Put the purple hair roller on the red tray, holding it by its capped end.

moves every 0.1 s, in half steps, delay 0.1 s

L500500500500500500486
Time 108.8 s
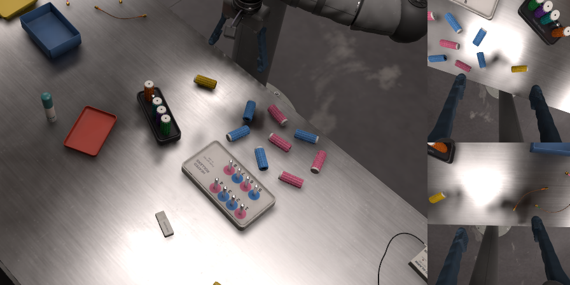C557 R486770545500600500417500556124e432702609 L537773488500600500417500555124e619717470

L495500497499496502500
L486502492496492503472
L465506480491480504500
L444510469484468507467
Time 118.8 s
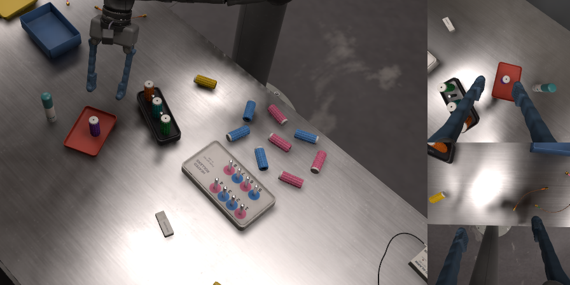C557 R486770545500600500417500556124e432702609 L461781460487587452404500527054e552716491

hold
hold
hold
hold
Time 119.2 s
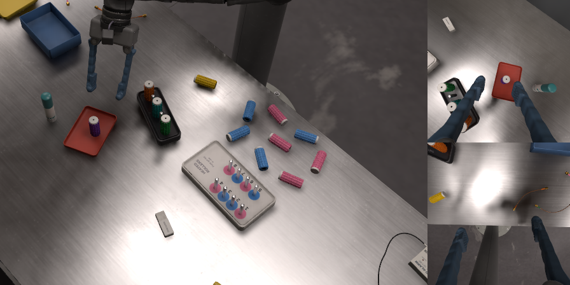C557 R486770545500600500417500556124e432702609 L461781460487587452404500526054e552716491

hold
hold
hold
hold
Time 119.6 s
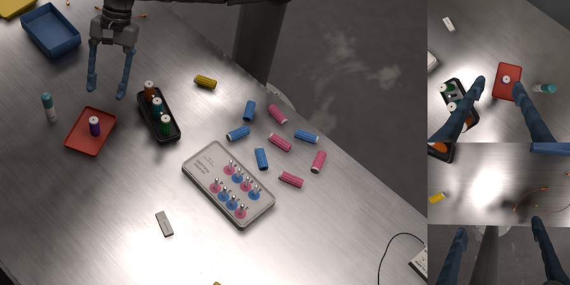C557 R486770545500600500417500556124e432702609 L461781460487587452404500526054e552716491

done
